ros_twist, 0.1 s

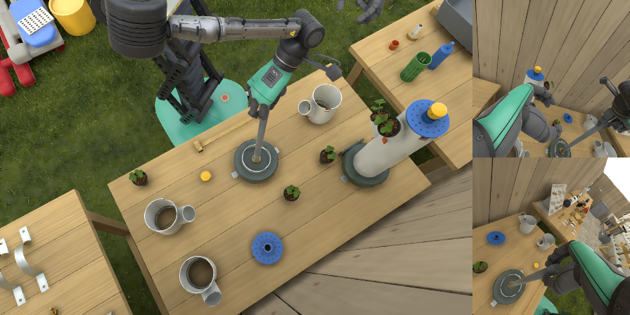R 463 -269 438, -1 1 -100, -31 -95 0, 17, tips 15 31 124, 24 62 126, 6 64 125, -10 43 56, -22 42 51. L 542 25 534, -18 -86 -48, -98 21 0, 46, tips 15 -16 124, 23 -77 125, 6 -77 125, -10 -40 66, -22 -39 60. Base. Camera 571 -630 1138, -16 29 -95, 88 48 0

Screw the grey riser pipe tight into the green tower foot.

right_twist: {linear: {x: 0.000, y: 0.000, z: 0.000}, angular: {x: 0.00, y: 0.01, z: 1.90}}
right_gripper: {position: 0.024}
right_thumb: {thumb_x: 0.000, thumb_y: -0.012, thumb_z: 0.000}
right_index: {index_x: 0.004, index_y: 0.012, index_z: 0.000}
right_middle: {middle_x: 0.000, middle_y: 0.000, middle_z: 0.000}
right_ring: {ring_x: 0.000, ring_y: 0.000, ring_z: 0.000}
right_little: {little_x: 0.000, little_y: 0.000, little_z: 0.000}
left_twist: {linear: {x: 0.000, y: 0.000, z: 0.000}, angular: {x: 0.00, y: 0.00, z: 0.00}}
left_gripper: {position: 0.046}
left_thumb: {thumb_x: 0.000, thumb_y: 0.000, thumb_z: 0.000}
left_index: {index_x: 0.000, index_y: 0.000, index_z: 0.000}
left_middle: {middle_x: 0.000, middle_y: 0.000, middle_z: 0.000}
left_ring: {ring_x: 0.000, ring_y: 0.000, ring_z: 0.000}
left_little: {little_x: 0.000, little_y: 0.000, little_z: 0.000}
cmd_vel: {linear: {x: 0.000, y: 0.000}, angular: {z: 0.00}}
